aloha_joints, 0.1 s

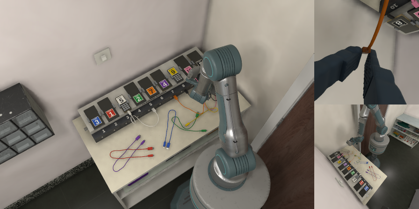R joints 15 32 139 51 -51 0, 471 -270 1097, 41 -73 -54, 90 42 12, 10. Torso joints 346. Base. Camera -120 429 2403, 42 -24 -88, -55 -84 -3
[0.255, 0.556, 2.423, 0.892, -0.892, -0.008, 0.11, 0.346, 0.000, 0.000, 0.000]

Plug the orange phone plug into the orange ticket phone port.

[0.151, 0.484, 2.420, 0.965, -0.836, -0.093, 0.00, 0.346, 0.000, 0.000, 0.000]
